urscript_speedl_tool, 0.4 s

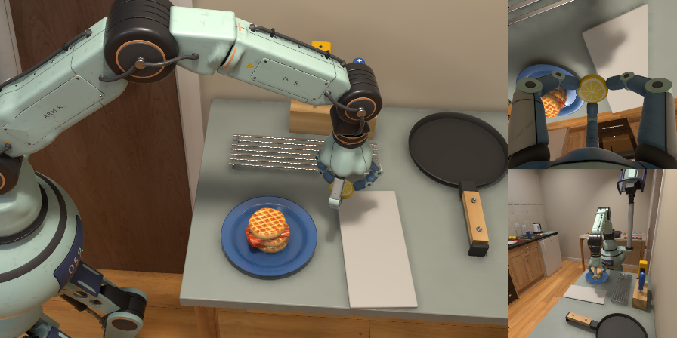R 170 937 740, 2 100 0, 64 -1 -77, 42, tips 0 -29 133, 25 15 133, -24 14 132. Base. Camera 1039, 0 76 65, 100 0 0

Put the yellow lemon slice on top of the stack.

speedl(in_tool([-0.229, -0.091, -0.041, 0.00, 0.00, 0.12]), a=5)
rq_move(185)
set_thumb([0.000, 0.000, 0.000])
set_index([0.000, 0.000, 0.000])
set_middle([0.000, 0.000, 0.000])
set_base([0.000, 0.000, 0.000])
